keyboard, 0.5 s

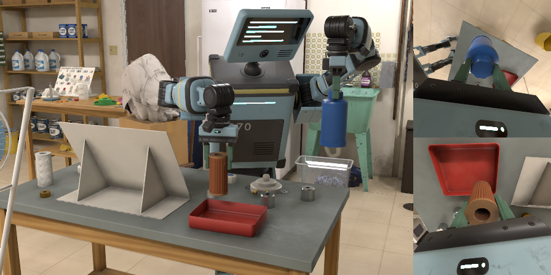R 32 390 1335, -1 100 0, -99 -1 17, 56. L 410 197 1469, 1 100 0, -24 0 -97, 47. Base. Camera 554, 0 22 97, 100 1 0

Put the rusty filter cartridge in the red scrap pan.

R> a8 f19 s10 x13 L> x14
